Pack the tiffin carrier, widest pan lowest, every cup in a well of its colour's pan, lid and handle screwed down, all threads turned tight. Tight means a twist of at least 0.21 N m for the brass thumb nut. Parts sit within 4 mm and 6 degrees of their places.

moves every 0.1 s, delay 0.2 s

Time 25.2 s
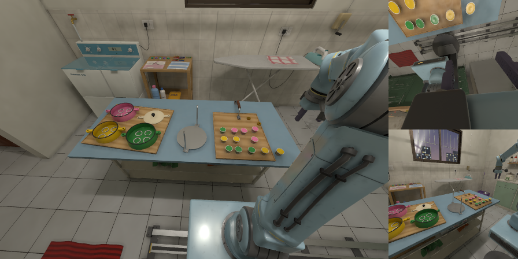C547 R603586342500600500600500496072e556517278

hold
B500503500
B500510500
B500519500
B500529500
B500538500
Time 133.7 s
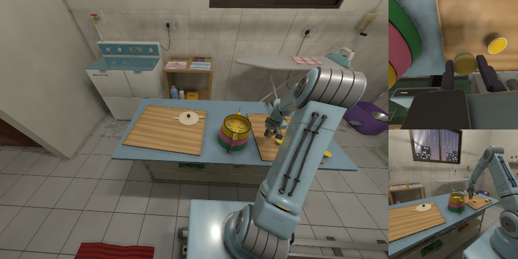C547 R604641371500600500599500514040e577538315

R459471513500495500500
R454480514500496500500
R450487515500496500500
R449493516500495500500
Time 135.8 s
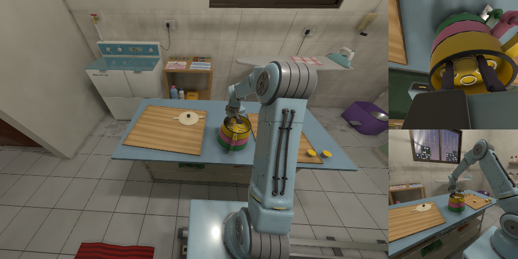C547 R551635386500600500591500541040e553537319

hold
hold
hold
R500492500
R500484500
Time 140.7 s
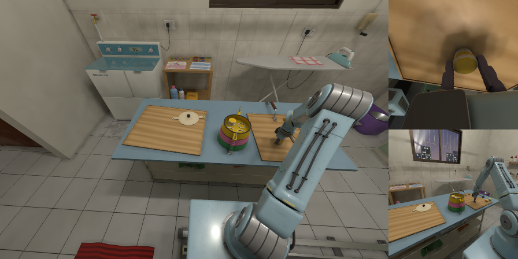C547 R626660368500600500589500546040e596551318

R493470500501499499500
R485462500
R475458500500499500500
R467462499
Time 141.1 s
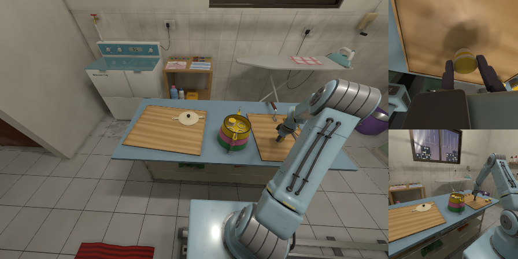C547 R624651368500600501588499547040e593547315

R460467499
R457470499500499500500
R455473500
R454475500
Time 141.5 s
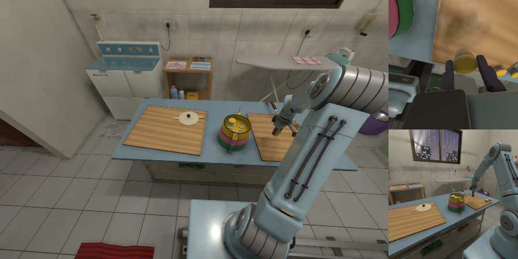C547 R609635367500600501588500548040e582536309

R454478500500499500500
R453480500
R451482501
R451487502499499501500
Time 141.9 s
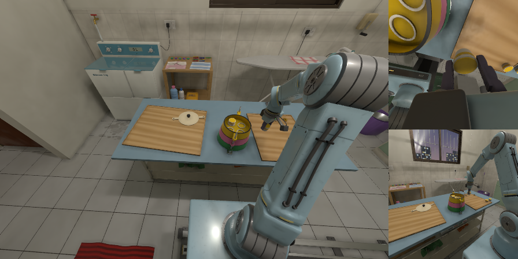C547 R588624367500600501587499549040e570528302

R451494503
R453502502500499500500
R469519500
R485532500
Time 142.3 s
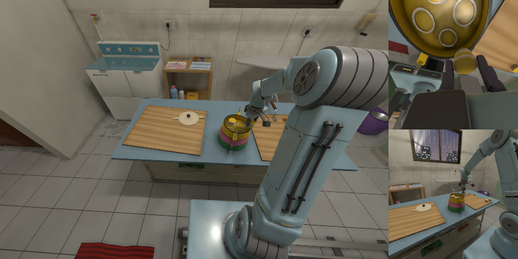C547 R567620367500600500587500550040e560524299

R496530501
R499519500
R501509500
R501504500
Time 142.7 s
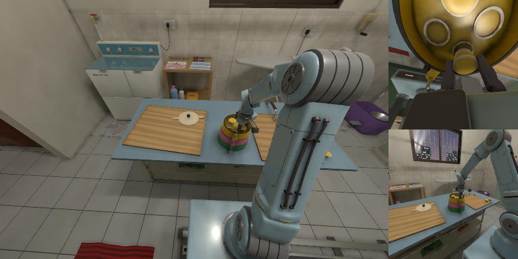C547 R561631367500600500587500550040e558527304

hold
hold
hold
R500504500500499500500
R500507500
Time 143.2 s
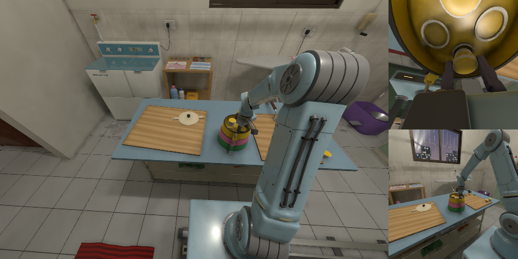C547 R561632367500600500587500550040e558528305

R500507500
R500504500500500500506
hold
hold
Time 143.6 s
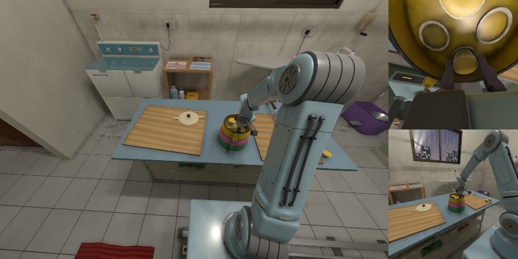C547 R561635367500600500586500551040e558528307

R500501500
hold
R500500500
hold
